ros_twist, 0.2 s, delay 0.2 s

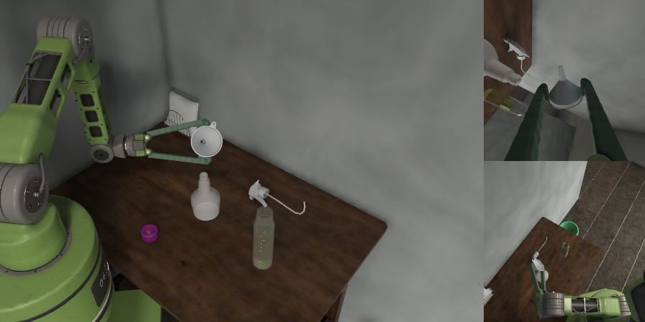R 487 408 288, 100 -3 1, 1 61 79, 92. Camera 489 -709 1170, 8 75 -66, 99 -10 0

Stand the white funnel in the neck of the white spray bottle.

twist: {linear: {x: -0.013, y: -0.036, z: 0.007}, angular: {x: -0.68, y: -0.19, z: 0.01}}
gripper: {position: 0.088}
